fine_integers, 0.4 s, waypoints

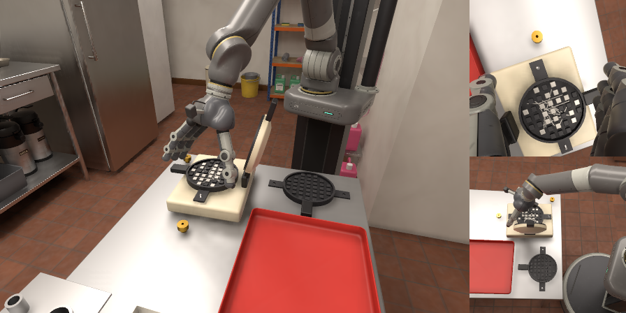R 686 -45 129, 36 -5 -93, 3 -100 7, 152, tips 0 -92 176, 30 91 178, 0 90 178, -30 91 178. Base. Camera 1097 368 497, -69 -51 -51, -60 80 0
68599,-4480,12879,30273,616,5692,15230,0,-9228,17622,3034,9068,17777,0,9020,17801,-3034,9067,17791,0,0,0

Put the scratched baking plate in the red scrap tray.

64015,-6016,14546,30823,-3540,3731,15230,0,-9324,17615,3034,9010,17761,0,9059,17786,-3034,9041,17774,5,0,-3
